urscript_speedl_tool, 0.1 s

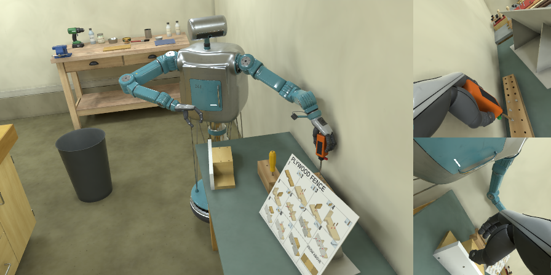R -126 872 1796, 39 82 -43, 90 -43 0, 40, tips 15 20 125, 21 74 125, 4 75 125. L 451 851 1410, 1 100 -4, -61 4 79, 36, tips 16 -20 124, 21 -72 125, 4 -72 125. Base. Camera 1055, -4 47 88, 100 8 0

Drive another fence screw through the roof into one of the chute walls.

speedl(in_tool([0.000, 0.000, 0.000, 0.00, 0.00, 0.00]), a=5) # right
rq_move(149) # right
set_thumb([0.000, 0.000, 0.000]) # right
set_index([0.000, 0.000, 0.000]) # right
set_middle([0.000, 0.000, 0.000]) # right
speedl(in_tool([0.004, -0.009, 0.011, 0.00, 0.00, 0.00]), a=5) # left
rq_move(198) # left
set_thumb([0.000, 0.000, 0.000]) # left
set_index([0.000, 0.000, 0.000]) # left
set_middle([0.000, 0.000, 0.000]) # left
set_base([0.000, 0.000, 0.00])
